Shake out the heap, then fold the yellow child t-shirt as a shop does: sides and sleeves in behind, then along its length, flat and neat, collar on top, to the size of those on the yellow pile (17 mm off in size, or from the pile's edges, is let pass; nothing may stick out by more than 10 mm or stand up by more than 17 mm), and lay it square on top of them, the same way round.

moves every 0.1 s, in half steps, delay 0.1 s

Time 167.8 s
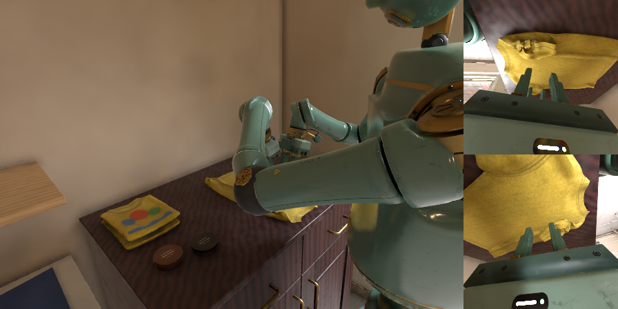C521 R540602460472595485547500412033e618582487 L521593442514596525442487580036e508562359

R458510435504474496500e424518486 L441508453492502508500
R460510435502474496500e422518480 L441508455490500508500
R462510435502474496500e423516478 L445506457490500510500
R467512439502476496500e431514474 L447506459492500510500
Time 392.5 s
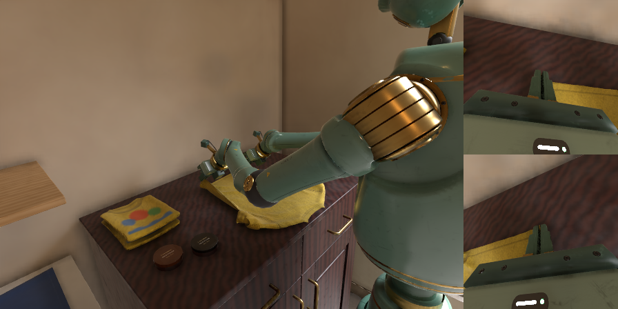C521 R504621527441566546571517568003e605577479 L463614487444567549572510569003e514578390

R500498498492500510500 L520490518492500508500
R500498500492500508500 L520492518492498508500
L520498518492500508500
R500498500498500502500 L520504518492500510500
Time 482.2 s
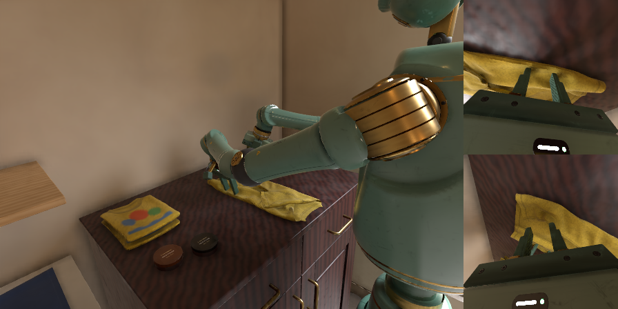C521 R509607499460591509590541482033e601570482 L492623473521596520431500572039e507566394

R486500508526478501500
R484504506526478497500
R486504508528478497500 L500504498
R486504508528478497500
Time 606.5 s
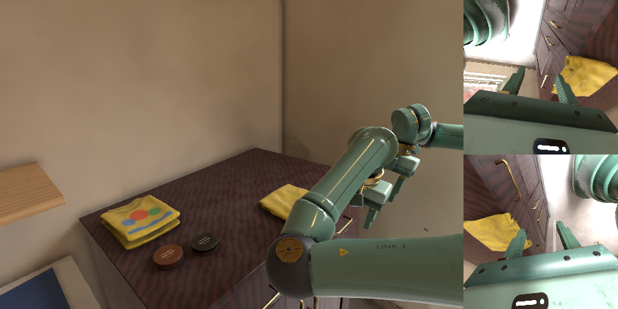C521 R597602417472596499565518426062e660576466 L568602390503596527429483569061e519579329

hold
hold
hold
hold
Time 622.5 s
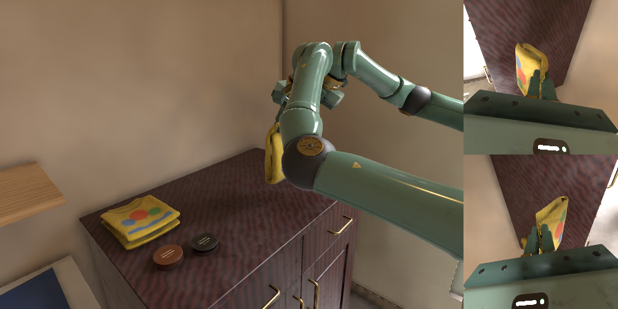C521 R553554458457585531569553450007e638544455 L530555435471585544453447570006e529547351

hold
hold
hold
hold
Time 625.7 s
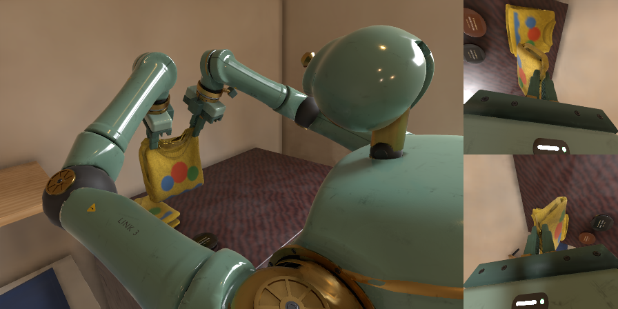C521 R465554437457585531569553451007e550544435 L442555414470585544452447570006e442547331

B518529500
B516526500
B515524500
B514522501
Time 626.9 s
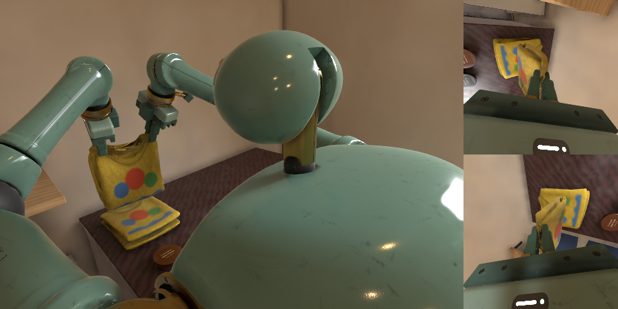C521 R437554431457585531569553451007e522544429 L413555408471585544452447570006e414547324

hold
hold
hold
hold
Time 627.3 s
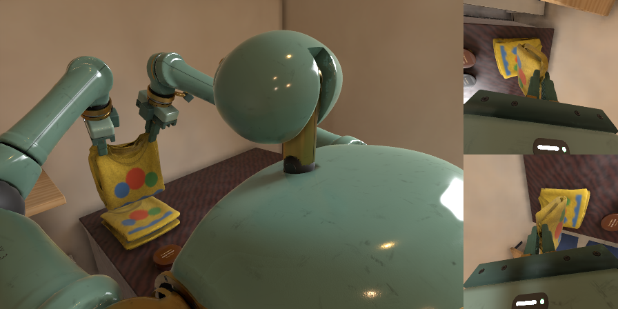C521 R437554431457585531569553451007e522544429 L413555408470585544452447570006e414547324

hold
hold
hold
R514504490498500496500 L514504488496500498500
R526508479496502494500 L527508477494498496500
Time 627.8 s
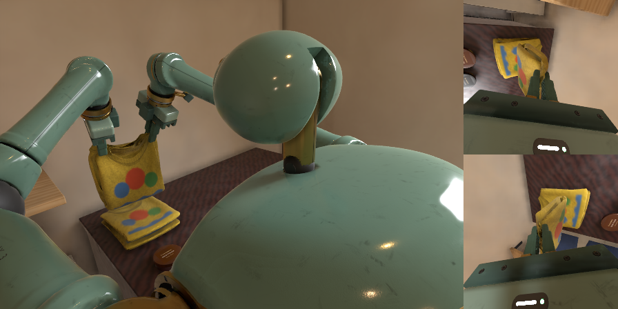C521 R437555431457585531569553451007e522544429 L413555408471585544452447570006e414547324

R531510475494502492500 L533508471492498494500
R531510475494502492500 L533510471492500494500
R531510475494502492500 L533512473490500494500
R529512477494502492500 L531512473490498494500
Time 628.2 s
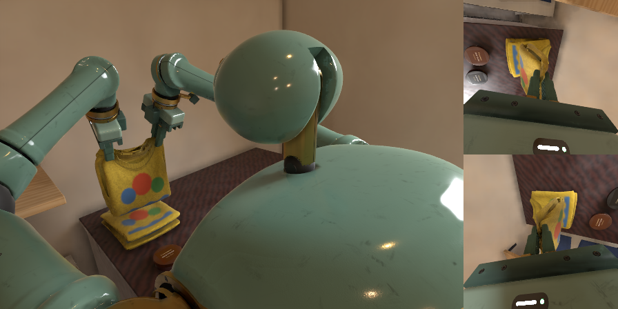C521 R443557426462588528571547448007e525542431 L420557402473588539450453572006e413545322

R524516481494502492500 L526514479492498494500
R516520486496502492500 L518520486494500496500
R512522490496500494500 L514522490494502496500
R512524492496500494500 L514524490494500496500
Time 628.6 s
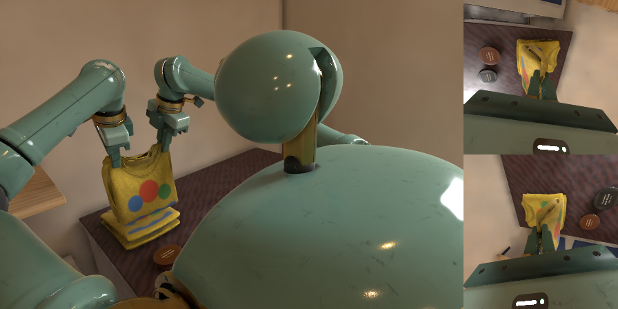C521 R447561423467591526572542445007e527541432 L425561399476591534448458574006e412543320

R514524492496500494500 L514524490494500496500
R512522492496500494500 L512522490496500496500
R508514494 L508512494
L504504498498500498500
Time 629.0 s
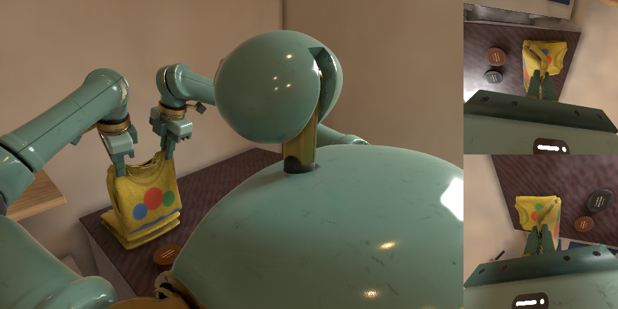C521 R450566421470593523574538444007e528543433 L427566397478592531447462576006e411544320

hold
hold
hold
hold
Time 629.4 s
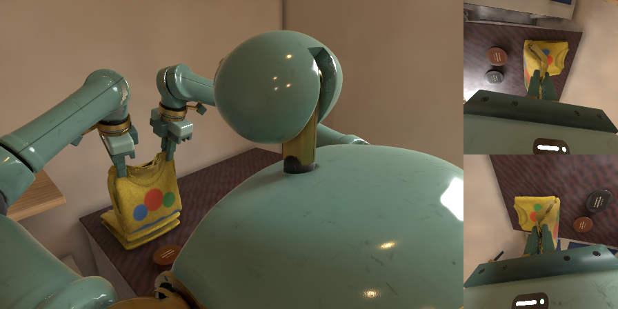C521 R450566421470593523574537444007e529543433 L427566397479593531447463576006e411545320

hold
R498504502 L498504500
R496510504498500498500 L496512504498500500500
R494514506 L494516506
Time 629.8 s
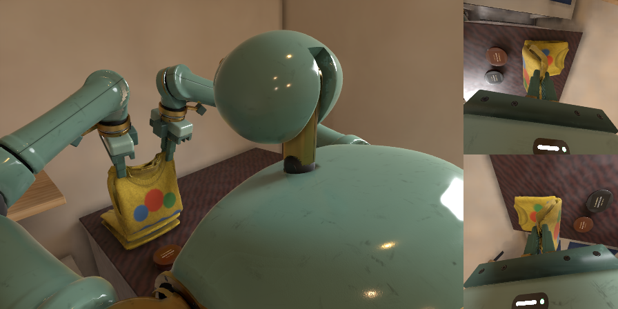C521 R449567421470593522574537444007e528544433 L427567397479593531447463576006e411545320

R492514508 L492514508498500498500
R488510512 L486510512
R482506518500502498500 L482506518498498500500
R479506523 L479504523498498500500
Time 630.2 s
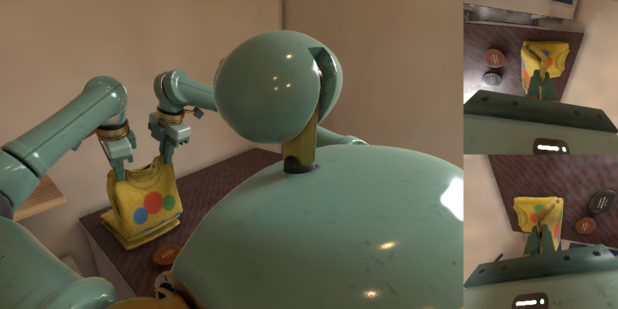C521 R447569424471593522574536444007e527546433 L425570399480594529446465577006e411547321

R479506525498502498500 L477504525e510516520
R479504523 L477504525500498498500
R479504523 L479506525
R479506523 L479506525
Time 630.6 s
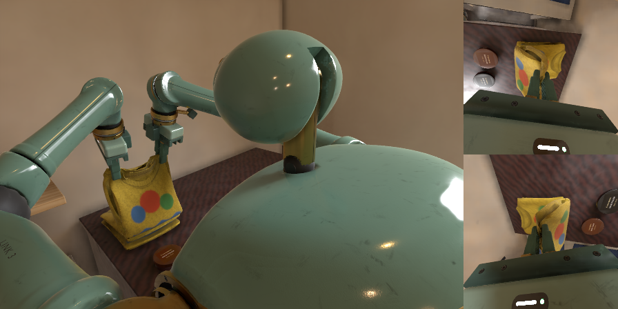C521 R442571429473594521574534442007e523547431 L420571405480594528445466576006e414550325

R479508523 L477508525
R479510523 L475510525
R477512523 L477512525
R477512525 L477510525
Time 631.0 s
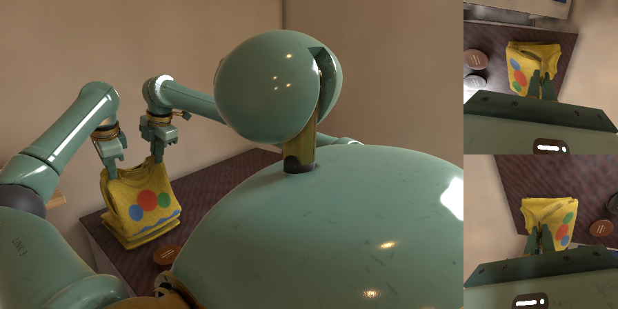C521 R437573434473594521574534442007e519549429 L414573410481594528445466576006e416552329

R479510523 L477510525
R479512523 L479514523
R480516520 L480516520502500502500
R480518520502502502500 L478516521
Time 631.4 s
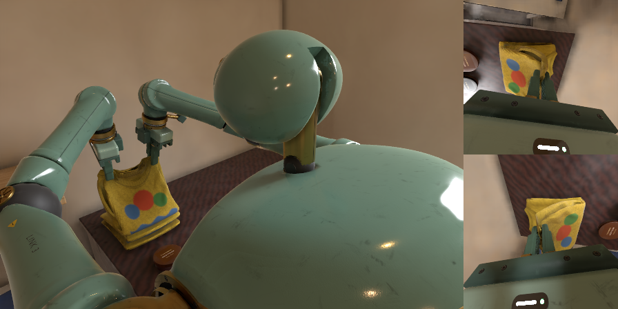C521 R433576439473594521574534442007e515551426 L410576415480594528445466576006e420553333

R480516518 L479516523
R480516520502500502500 L481518522502500502500
R482518518 L482518520
R482520518502500504500 L482520518504500504500
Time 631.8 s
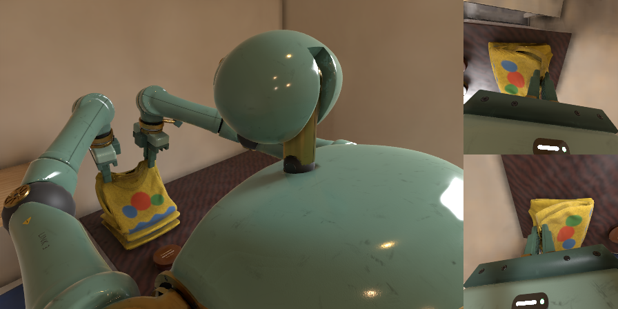C521 R428580443472594522574535442007e512553423 L405580420480594528445465576006e423555337

R484522514504500504500 L484522516504500504500
R486522514504500504500 L484522516504500504500
R486522514504500504500 L484522516504500504500
R486524514504500506500 L484522516504500504500
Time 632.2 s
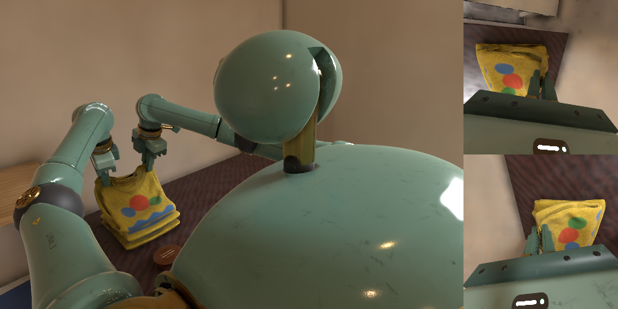C521 R425585447470593523573538443007e509556422 L401585424478593531446462575006e425557339

R486524514 L486524514504500504500
R490524512502500504500 L488524512504500502500
R490524508502500504500 L490524510504500502500
R492524508 L490524508504500502500
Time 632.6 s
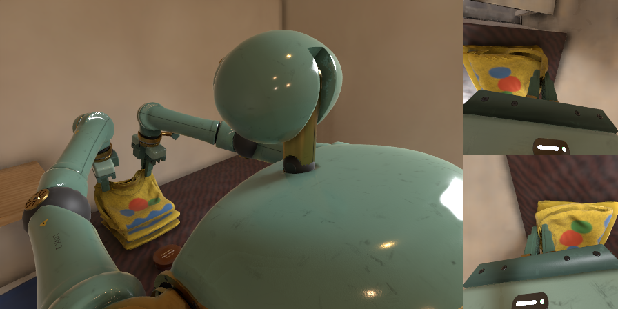C521 R422590450468591525572541444007e508558421 L398590427476591533447459574006e426559340

R492524508502500502500 L492526508504500502500
R492526508504500504500 L490526508
R492526508 L492526508502500504500
R494526508 L494526508
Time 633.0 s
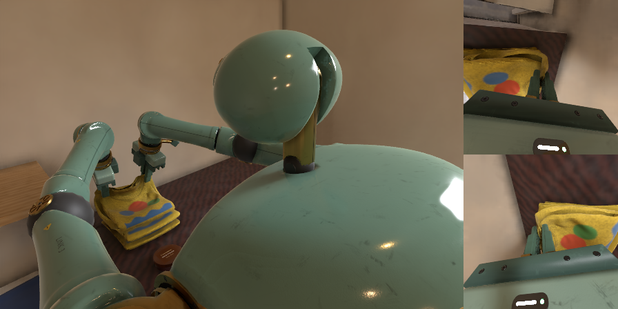C521 R420596452466590527571543445007e508562421 L396596429475590535447457573006e427561341

R494528506 L496528506
R494532504 L494530504
R494530504 L496528504
R498516502 L498518502
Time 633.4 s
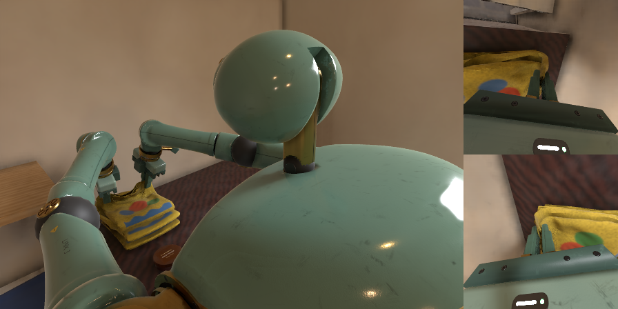C521 R419602453466590527571544445007e507564420 L395602430474590535448456573006e428564342

R500504500
hold
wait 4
L500496498
hold
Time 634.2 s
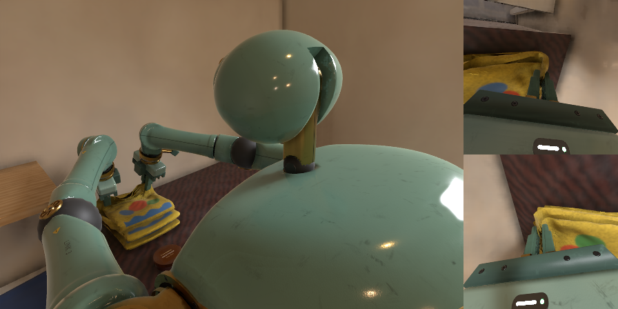C521 R418604454465590527571544445007e506565419 L395604431474590535448456573006e429565342

L500498500
hold
hold
R510482490 L510480490500500498500
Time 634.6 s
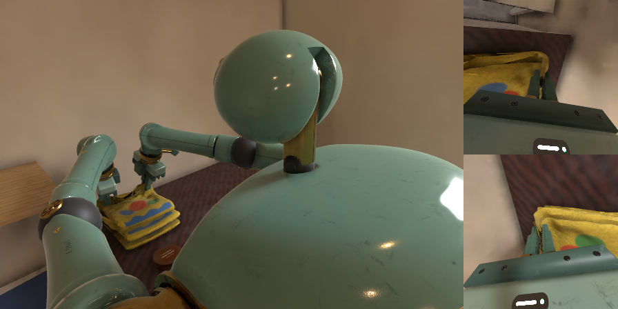C521 R418604454465590527571544445007e506565419 L395604431474590535448456573006e429565342

R520464480498500498500 L518464480
R523454475 L521456475
R523456475 L523456475498500498500
R521458477498500498500 L523458475496500498500
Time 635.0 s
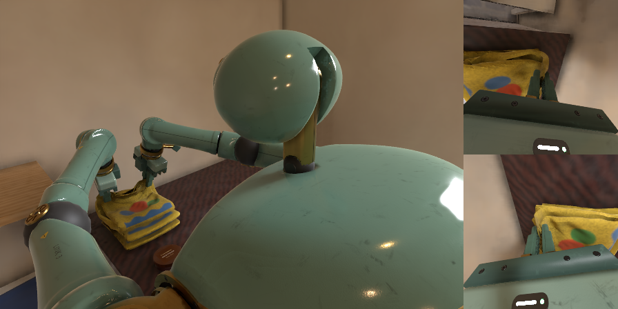C521 R421598450466590526571543445007e510564422 L397598428475590535447457573006e424565339

R523458477498500496500 L523460473494500498500
R523458475496500494500 L525460473496500496500
R523460475 L525458473496500496500
R523460475496500496500 L523458473496498496500
